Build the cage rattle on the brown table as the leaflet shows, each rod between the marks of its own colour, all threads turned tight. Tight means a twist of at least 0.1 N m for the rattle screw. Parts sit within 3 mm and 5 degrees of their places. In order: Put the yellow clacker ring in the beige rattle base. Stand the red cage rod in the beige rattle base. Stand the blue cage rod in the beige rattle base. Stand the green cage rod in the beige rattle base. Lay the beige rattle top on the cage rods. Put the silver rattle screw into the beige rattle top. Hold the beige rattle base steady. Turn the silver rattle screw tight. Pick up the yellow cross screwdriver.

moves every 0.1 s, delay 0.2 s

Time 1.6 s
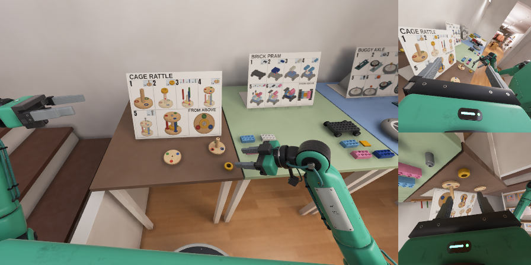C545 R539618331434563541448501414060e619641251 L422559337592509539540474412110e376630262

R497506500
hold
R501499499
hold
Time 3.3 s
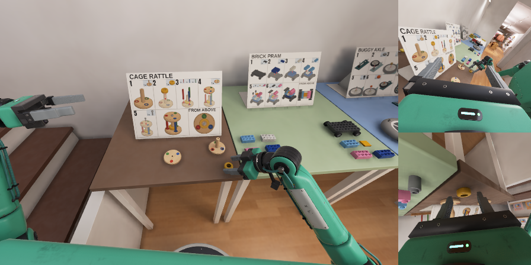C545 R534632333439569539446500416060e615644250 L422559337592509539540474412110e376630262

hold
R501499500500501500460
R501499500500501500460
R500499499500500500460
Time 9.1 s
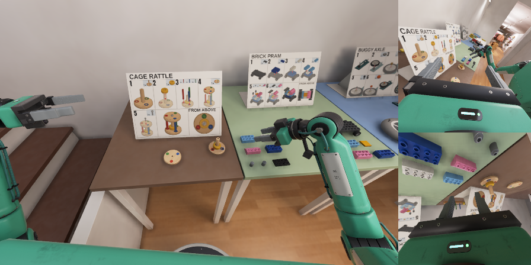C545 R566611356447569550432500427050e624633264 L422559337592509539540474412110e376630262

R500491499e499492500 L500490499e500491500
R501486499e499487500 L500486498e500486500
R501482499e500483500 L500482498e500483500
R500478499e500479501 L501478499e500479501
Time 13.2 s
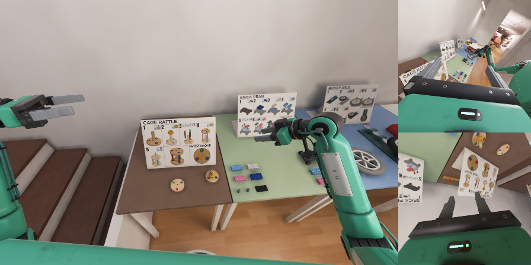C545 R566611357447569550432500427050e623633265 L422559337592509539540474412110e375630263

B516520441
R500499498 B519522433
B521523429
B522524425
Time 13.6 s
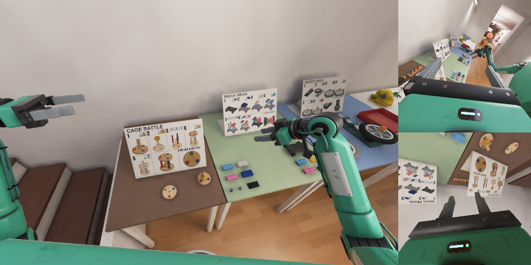C545 R566611356447569550432500427050e623633265 L422559337592509539540474412110e376630262

B522525422
B522525423
B522525425
B521523428
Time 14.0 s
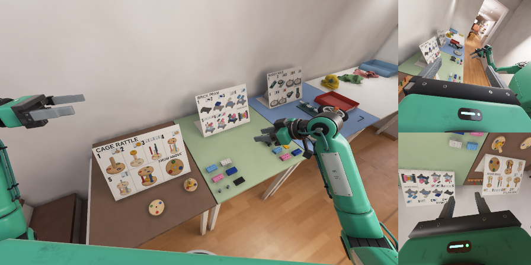C545 R566611356447569550432500427050e624633262 L422559337592509539540473412110e376630267

B519521433
B516519441
B514517450
B511514459
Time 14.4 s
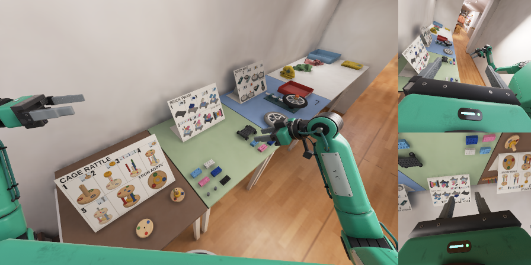C545 R566611356447569549432500427050e624633264 L422559337592509539540473412110e376630261

B508510471
B505506482
hold
hold
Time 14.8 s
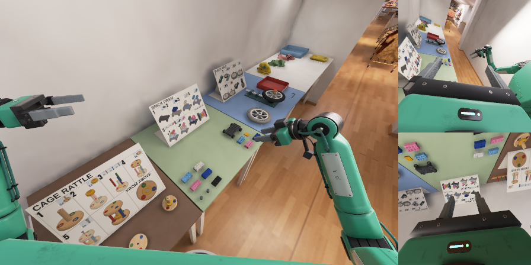C545 R566611356447569550432500427050e624633264 L422559337592509539540473412110e376630262

hold
hold
hold
hold
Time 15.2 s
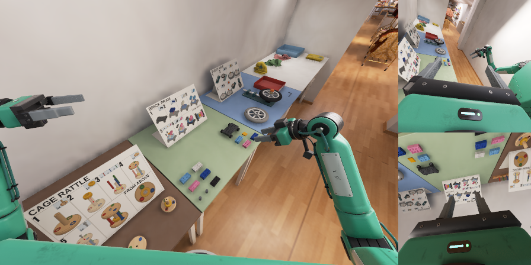C545 R566611356447569550432500427050e623633265 L422559337592509539540474412110e375630262

hold
hold
hold
hold
L502497500501501499500
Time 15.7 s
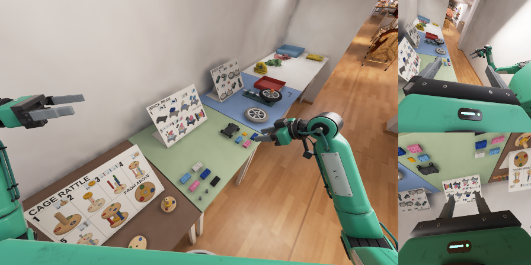C545 R566611356447569550432500427050e623633264 L422559337592509539540474412110e375630262

L505493501503501498500e499498502
L507490501504502496500e498497502
L509487501505503495500e498497503
L511483503506503493500e498496505
L512480505507503491500e498496506
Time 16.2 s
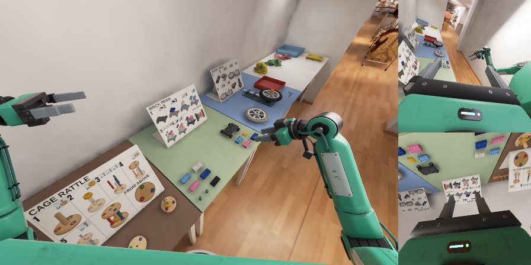C545 R566611356447569550432500427050e624633264 L425556338593502536536476410110e375629263

L512477506508503489500e497495507
L512474507509503488500e497494507
L512473509509502487500e497493508
L511472512508501485500e497493508
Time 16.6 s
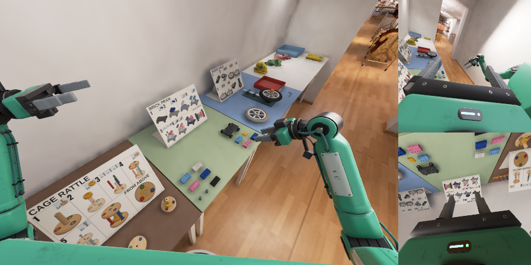C545 R566611356447569550432500427050e624633264 L429547341594487532529481406110e373626265

L509472515506499484500e496493508
L506474519505497483500e496492508
L503476524503495482500e496492509
L501480530500492482500e495491509
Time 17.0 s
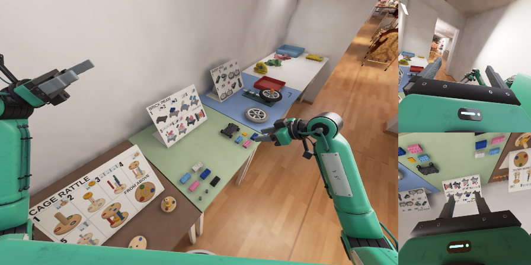C545 R566611356447569550432500427050e623633264 L434536347589464529525485404110e371623269

L499486536497490483500e495490509
L497494541494487484500e496489509
L495503547491484486500e495488508
L494515552487482489500e494487508
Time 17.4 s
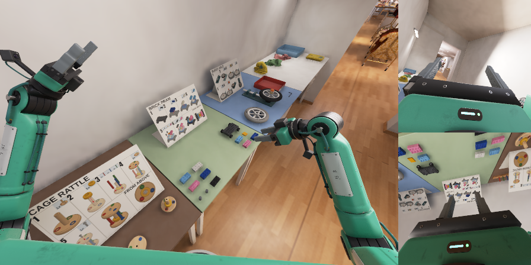C545 R566611356447569550432500427050e624633264 L434528362572443539532477408110e369618273

L492527554483481493500e494487508
L491542556479479496500e494487508
L490555553476478500500e493486507
L490568549472478505500e493484508
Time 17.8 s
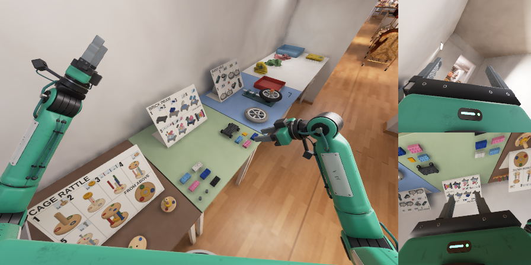C545 R566611356447569550432500427050e623633264 L431537385550446567550454426110e367613276

L488579542469479509500e493482509
L486588533466481512500e493481509
L483595521464483515500e493480510
L480598508462485517500e493478511
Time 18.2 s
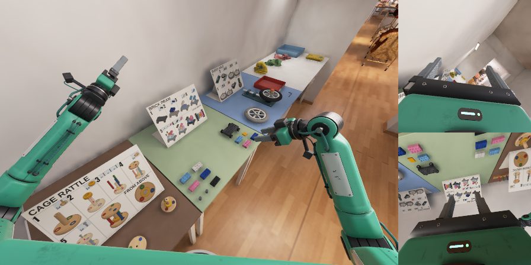C545 R566611356447569550432500427050e623633264 L427568405527483595572438469110e364606279

L481581499464490515500e494475514
L486554497470493510500e496473517
L489532496477495505500e498472518
L488523495480495504500e498473516
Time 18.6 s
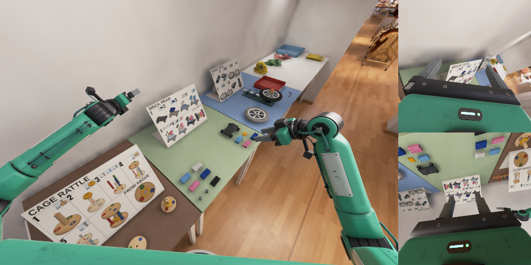C545 R566611356447569550432500427050e624633264 L419606409506538592587452514110e361596284

L484520492481495504500e498474514
L482517489481495503500e498475511
L479514487482494503500e499476510
L478512486483494503500e498477507
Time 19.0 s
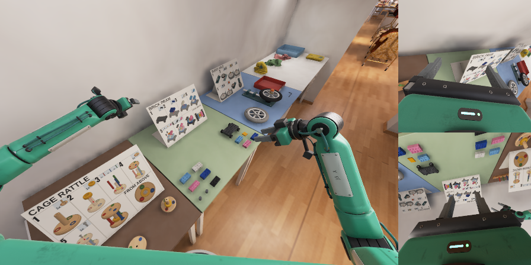C545 R566611356447569550432500427050e623633264 L412616407495563577588465534110e359584288

L478509484484494503500e499479507
L477507483485494503500e498480504
L479505483486494503500e499482504
L480503484487495502500e500485504
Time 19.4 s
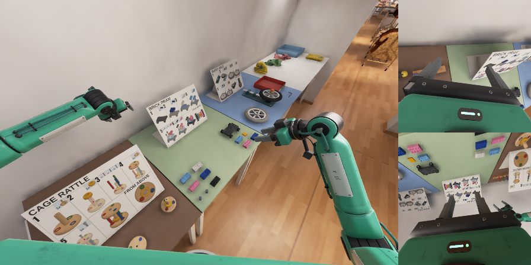C545 R566611356447569550432500427050e624633264 L402622401486580558585480549110e358575290

L482501484489495501500e500487503
L483500484490495501500e499488501
L486499485491496501500e500489502
L488499488492497501500e501490503
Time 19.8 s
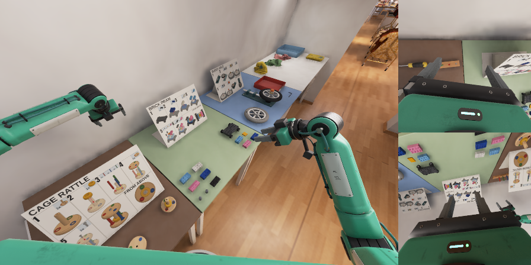C545 R566611356447569550432500427050e624633264 L392624394479589540581493559110e357568290

L490499490494497501500e501491503
L493499491496497500500e500495501
L495498493497498500500e500498500
Le501498502
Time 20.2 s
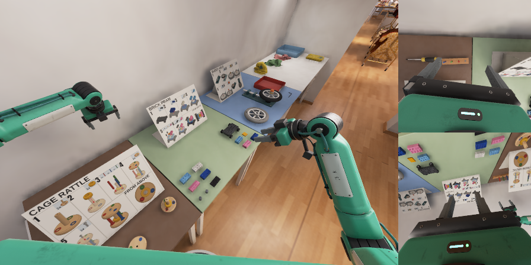C545 R566611356447569550432500427050e624633264 L387624390476592530578499563110e356565290

L500499498
L500498499
hold
hold
